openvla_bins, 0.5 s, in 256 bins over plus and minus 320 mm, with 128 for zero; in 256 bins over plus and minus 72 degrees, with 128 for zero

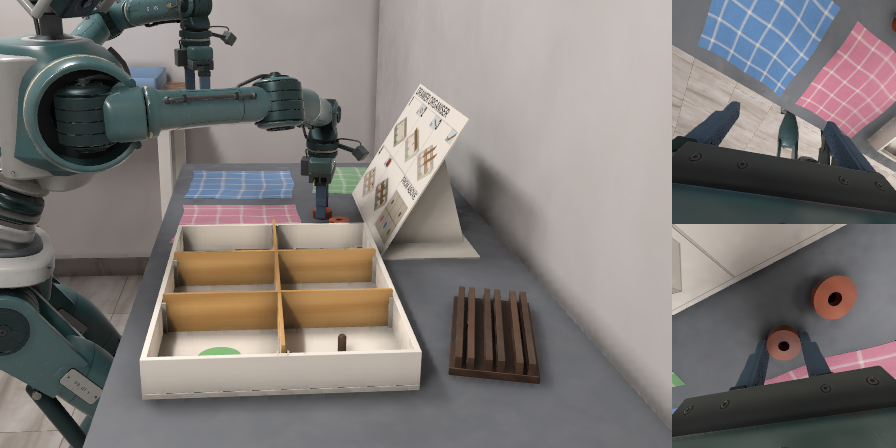R -30 -32 1667, -2 95 32, -8 32 -94, 41. L -308 -277 1724, -2 95 32, 42 30 -86, 110. Base. Camera 1321, 2 -95 -32

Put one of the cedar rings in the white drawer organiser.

128 114 123 128 128 128 79 128 128 128 128 128 128 255 128 128 128
